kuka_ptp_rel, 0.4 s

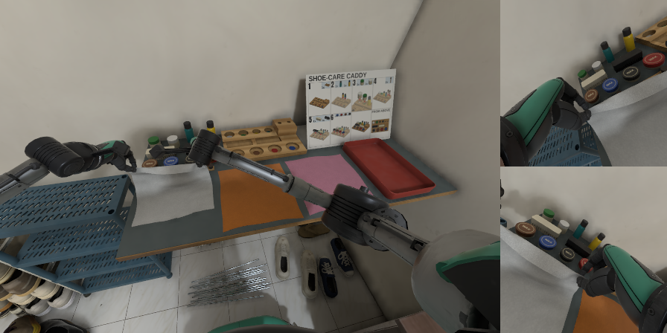R joints 51 12 -59 90 9 -74 61, 572 47 98, 21 11 -97, 98 1 21, 0, tips 15 40 123, 17 54 124, 6 45 63, -10 43 56, -22 41 51. L joints 48 59 -52 105 40 -53 48, 573 246 114, 20 -11 -97, -98 0 -20, 0, tips 17 -40 123, 17 -54 124, 7 -44 63, -10 -43 56, -22 -42 51. Torso joints 345. Base. Head -12 42. Camera 98 -17 516, 70 -16 -70, -21 -98 1

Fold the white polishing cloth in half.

R: PTP_REL {A1 -2.47, A2 1.29, A3 -0.89, A4 3.33, A5 -1.89, A6 -0.79, A7 1.61}
L: PTP_REL {A1 -3.81, A2 3.20, A3 0.15, A4 4.58, A5 -2.83, A6 1.30, A7 3.85}
